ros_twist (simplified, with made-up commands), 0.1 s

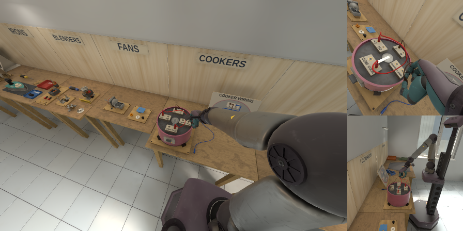R 407 264 219, -10 8 -99, 83 55 -4, 1, tips 17 34 106, 19 56 109, 7 45 63, -10 43 56, -22 42 51. Base. Camera 8 189 795, 56 28 -78, 45 -89 0

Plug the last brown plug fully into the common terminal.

twist: {linear: {x: -0.052, y: 0.150, z: 0.085}, angular: {x: 0.47, y: 0.33, z: 0.14}}
gripper: {position: 0.000}
thumb: {thumb_x: 0.000, thumb_y: 0.000, thumb_z: 0.000}
index: {index_x: 0.000, index_y: 0.000, index_z: 0.000}
middle: {middle_x: 0.000, middle_y: 0.000, middle_z: 0.000}
ring: {ring_x: 0.000, ring_y: 0.000, ring_z: 0.000}
little: {little_x: 0.000, little_y: 0.000, little_z: 0.000}
cmd_vel: {linear: {x: 0.000, y: 0.000}, angular: {z: 0.00}}
